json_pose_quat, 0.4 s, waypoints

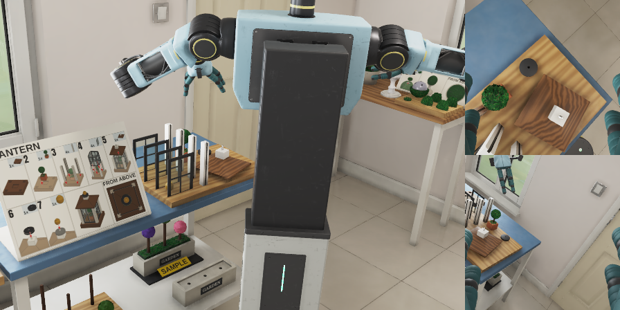R 491 -314 446, 30 95 -12, 88 -22 43, 112, tips 19 -66 131, 19 66 131, -19 66 131, -19 -66 131. L 524 268 306, 48 -14 -87, 0 -99 16, 112, tips 19 66 131, 19 -66 131, -19 -66 131, -19 66 131. Base. Camera -1341 139 879, 91 1 -41, 3 -100 5
{"right": {"position": [0.491, -0.314, 0.446], "rotation": [0.263, -0.492, -0.566, -0.607], "gripper": 0.112, "thumb": [0.019, -0.066, 0.131], "index": [0.019, 0.066, 0.131], "middle": [-0.019, 0.066, 0.131], "ring": [-0.019, -0.066, 0.131]}, "left": {"position": [0.524, 0.268, 0.306], "rotation": [0.076, 0.967, 0.018, 0.244], "gripper": 0.112, "thumb": [0.019, 0.066, 0.131], "index": [0.019, -0.066, 0.131], "middle": [-0.019, -0.066, 0.131], "ring": [-0.019, 0.066, 0.131]}, "base": [0.000, 0.000, 0.000]}

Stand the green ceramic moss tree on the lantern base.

{"right": {"position": [0.490, -0.313, 0.446], "rotation": [0.262, -0.492, -0.566, -0.608]}, "left": {"position": [0.524, 0.330, 0.292], "rotation": [-0.023, 0.971, 0.101, 0.214]}}
